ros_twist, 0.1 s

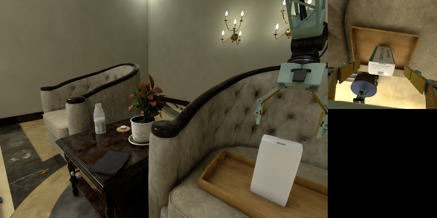R 926 -321 723, -33 2 -94, -8 -100 0, 160. Base. Camera 243 -256 940, 78 56 -28, 59 -81 2

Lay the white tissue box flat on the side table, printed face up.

twist: {linear: {x: -0.057, y: 0.006, z: -0.163}, angular: {x: 0.03, y: 0.03, z: 0.00}}
gripper: {position: 0.157}
cmd_vel: {linear: {x: 0.000, y: 0.000}, angular: {z: 0.00}}
